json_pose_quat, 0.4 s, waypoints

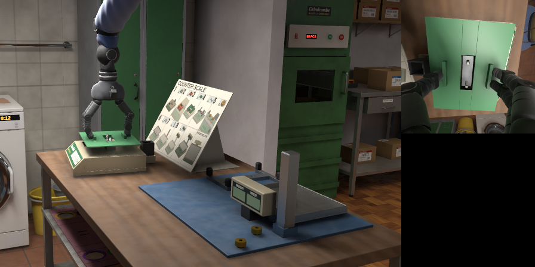R 702 159 117, 0 0 -100, -98 21 0, 105, tips 0 -66 177, 15 61 178, -15 61 178. Base. Camera 44 -1461 493, 53 82 -21, 85 -53 3
{"arm": {"position": [0.702, 0.159, 0.117], "rotation": [0.002, 0.628, -0.778, -0.002], "gripper": 0.105, "thumb": [0.000, -0.066, 0.177], "index": [0.015, 0.061, 0.178], "middle": [-0.015, 0.061, 0.178]}, "base": [0.000, 0.000, 0.000]}

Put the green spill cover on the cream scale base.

{"arm": {"position": [0.702, 0.159, 0.107], "gripper": 0.090, "thumb": [0.000, -0.049, 0.177], "index": [0.015, 0.048, 0.178], "middle": [-0.015, 0.046, 0.178]}}
